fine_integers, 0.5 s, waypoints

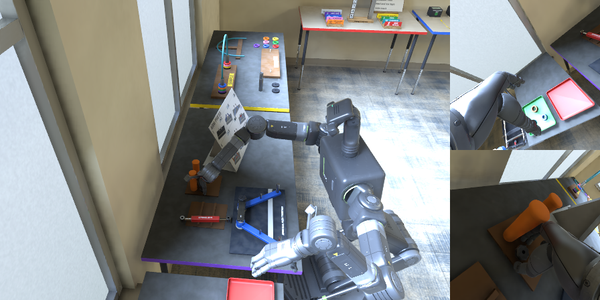R 638 -233 24, 0 0 -100, 17 -99 0, 48, tips 15 15 124, 24 78 126, 6 78 125, -10 40 66, -22 39 60. L 451 460 371, 0 0 -100, -98 21 0, 96, tips 15 12 123, 21 -106 124, 4 -106 125, -13 -107 122, -28 -104 102. Base. Camera 664 1043 1313, -8 -77 -63, -99 10 0
63824,-23263,2409,-31280,-2623,0,4783,1530,1521,12449,2384,7790,12589,626,7818,12537,-1001,4035,6574,-2175,3897,5956,45148,46028,37109,-19768,24395,-40,9600,1504,1201,12308,2108,-10566,12424,398,-10619,12530,-1253,-10691,12154,-2813,-10439,10221,0,0,0

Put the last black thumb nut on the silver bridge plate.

63811,-23256,2377,-31264,-2615,-68,3822,1530,2021,12449,2384,7190,12589,626,7318,12537,-1007,4048,6525,-2141,3898,5928,45109,46008,37153,-19763,24391,-36,9600,1504,1201,12308,2108,-10566,12424,398,-10619,12530,-1253,-10691,12154,-2813,-10439,10221,18,-1,-8
